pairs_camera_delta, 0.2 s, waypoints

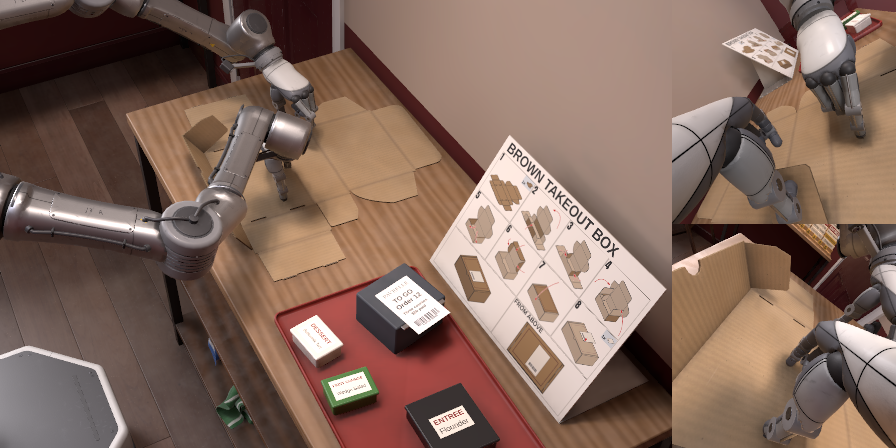R -128 -91 1969, 3 71 71, -28 -67 69, 51, tips 11 6 134, 14 99 135, 7 47 79, -11 44 69. L -84 -212 2038, 19 81 55, -71 -28 65, 31, tips 14 -18 122, 16 -83 123, 7 -47 80, -11 -44 71. Base. Camera 1333, -1 -71 -70

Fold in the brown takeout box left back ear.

R: position x=-2 y=+21 z=+13 rotation rx=-0.4 ry=-0.9 rz=+0.7 grip=+7 thumb thumb_x=-1 thumb_y=-5 thumb_z=+0 index index_x=+3 index_y=+3 index_z=+0 middle middle_x=+0 middle_y=+0 middle_z=+0 ring ring_x=+0 ring_y=+0 ring_z=-1 | L: position x=+12 y=+33 z=+3 rotation rx=+2.6 ry=-1.8 rz=+1.5 grip=-2 thumb thumb_x=+0 thumb_y=-1 thumb_z=+0 index index_x=+0 index_y=+0 index_z=+0 middle middle_x=+0 middle_y=+0 middle_z=+0 ring ring_x=+0 ring_y=+0 ring_z=+0 | base forward=+0 left=+0 turn_left=+0.0
